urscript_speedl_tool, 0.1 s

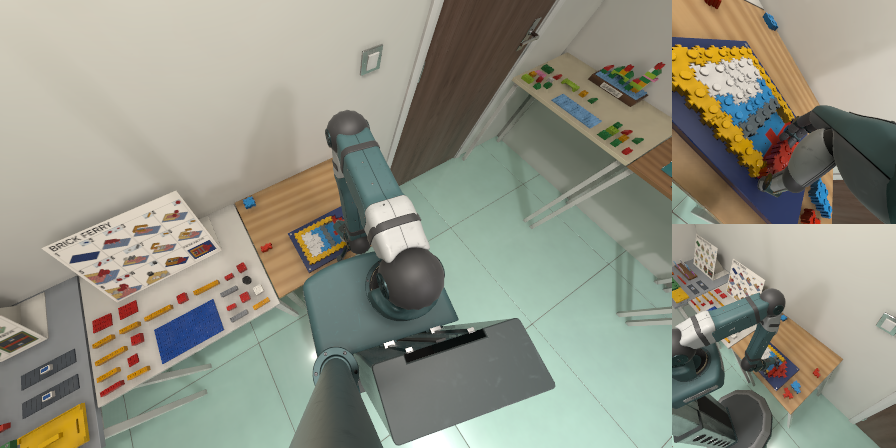R 36 953 388, 18 98 11, -56 1 83, 60, tips 16 7 125, 21 82 126, 4 81 126. Base. Camera 994, 0 91 42, 100 0 0

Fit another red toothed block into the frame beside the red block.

speedl(in_tool([0.000, 0.000, 0.000, 0.00, 0.00, 0.00]), a=5)
rq_move(135)
set_thumb([-0.006, -0.065, 0.002])
set_index([0.003, 0.021, 0.000])
set_middle([0.001, 0.011, 0.005])
set_base([0.000, 0.000, 0.00])
